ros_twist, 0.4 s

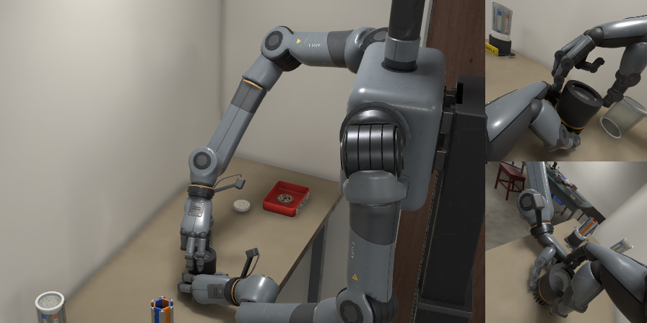R 454 -5 94, 0 1 -100, -5 100 1, 77, tips 17 0 124, 28 93 125, 6 94 125, -13 40 66. L 448 -1 23, 38 -78 -51, -90 -44 0, 60, tips 17 -9 123, 27 -86 125, 6 -86 125, -14 -43 56. Camera 0 1388 1198, 22 -84 -50, -96 -26 3

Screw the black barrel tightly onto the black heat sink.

right_twist: {linear: {x: -0.001, y: -0.003, z: 0.000}, angular: {x: 0.03, y: -0.03, z: 2.04}}
right_gripper: {position: 0.077}
right_thumb: {thumb_x: 0.000, thumb_y: 0.000, thumb_z: 0.000}
right_index: {index_x: 0.000, index_y: 0.000, index_z: 0.000}
right_middle: {middle_x: 0.000, middle_y: 0.000, middle_z: 0.000}
right_ring: {ring_x: 0.000, ring_y: 0.000, ring_z: 0.000}
left_twist: {linear: {x: 0.000, y: 0.000, z: 0.000}, angular: {x: 0.00, y: 0.00, z: 0.00}}
left_gripper: {position: 0.046}
left_thumb: {thumb_x: 0.000, thumb_y: 0.000, thumb_z: 0.000}
left_index: {index_x: 0.000, index_y: 0.000, index_z: 0.000}
left_middle: {middle_x: 0.000, middle_y: 0.000, middle_z: 0.000}
left_ring: {ring_x: 0.000, ring_y: 0.000, ring_z: 0.000}
